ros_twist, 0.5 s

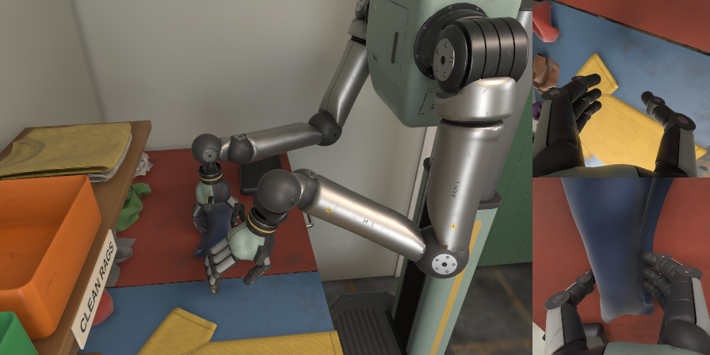R 531 -25 819, -3 0 -100, 100 -4 -3, 62, tips 0 -42 145, 23 38 146, 0 38 146, -23 38 146. L 488 261 903, 42 -1 -91, -88 -27 -40, 59, tips 0 39 145, 23 -37 147, 0 -37 146, -23 -38 147. Base. Camera 444 830 1511, -5 -84 -54, -100 7 -3

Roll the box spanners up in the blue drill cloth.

right_twist: {linear: {x: 0.007, y: 0.001, z: 0.001}, angular: {x: 0.01, y: 0.02, z: 0.00}}
right_gripper: {position: 0.073}
right_thumb: {thumb_x: 0.000, thumb_y: -0.004, thumb_z: 0.001}
right_index: {index_x: 0.000, index_y: 0.012, index_z: 0.000}
right_middle: {middle_x: 0.000, middle_y: 0.015, middle_z: 0.000}
right_ring: {ring_x: 0.000, ring_y: 0.011, ring_z: 0.001}
left_twist: {linear: {x: 0.000, y: 0.000, z: 0.000}, angular: {x: 0.00, y: 0.00, z: 0.00}}
left_gripper: {position: 0.060}
left_thumb: {thumb_x: 0.000, thumb_y: 0.000, thumb_z: 0.000}
left_index: {index_x: 0.000, index_y: 0.000, index_z: 0.000}
left_middle: {middle_x: 0.000, middle_y: 0.000, middle_z: 0.000}
left_ring: {ring_x: 0.000, ring_y: 0.000, ring_z: 0.000}
cmd_vel: {linear: {x: 0.000, y: 0.000}, angular: {z: 0.000}}
